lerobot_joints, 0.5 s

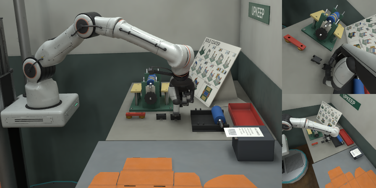R joints 22 50 61 -1 97 -147, 687 -155 16, -1 -12 -99, 3 99 -12, 11, tips 24 43 155, 25 89 157, 9 62 98, -14 56 84, -31 56 76. Torso joints 441. Base. Camera 670 -1569 532, -9 96 -28, 100 8 -5
{"j1.pos": 21.7, "j2.pos": 50.3, "j3.pos": 61.3, "j4.pos": -1.0, "j5.pos": 96.7, "j6.pos": -146.8, "grip.pos": 8, "thumb_x.pos": 24.3, "thumb_y.pos": 43.3, "thumb_z.pos": 155.0, "index_x.pos": 24.8, "index_y.pos": 89.4, "index_z.pos": 156.8, "middle_x.pos": 8.8, "middle_y.pos": 62.3, "middle_z.pos": 97.7, "ring_x.pos": -13.9, "ring_y.pos": 56.5, "ring_z.pos": 84.5, "little_x.pos": -30.9, "little_y.pos": 55.6, "little_z.pos": 76.4, "t1.pos": 441.2, "forward.pos": 0.0, "left.pos": 0.0, "turn_left.pos": 0.0}

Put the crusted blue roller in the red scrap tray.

{"j1.pos": 21.6, "j2.pos": 48.6, "j3.pos": 60.0, "j4.pos": -2.8, "j5.pos": 100.2, "j6.pos": -146.9, "grip.pos": 8, "thumb_x.pos": 24.4, "thumb_y.pos": 43.5, "thumb_z.pos": 155.0, "index_x.pos": 24.8, "index_y.pos": 89.5, "index_z.pos": 156.8, "middle_x.pos": 8.8, "middle_y.pos": 62.3, "middle_z.pos": 104.7, "ring_x.pos": -13.9, "ring_y.pos": 56.8, "ring_z.pos": 91.6, "little_x.pos": -29.7, "little_y.pos": 56.0, "little_z.pos": 81.2, "t1.pos": 441.1, "forward.pos": 0.0, "left.pos": -0.1, "turn_left.pos": 0.0}
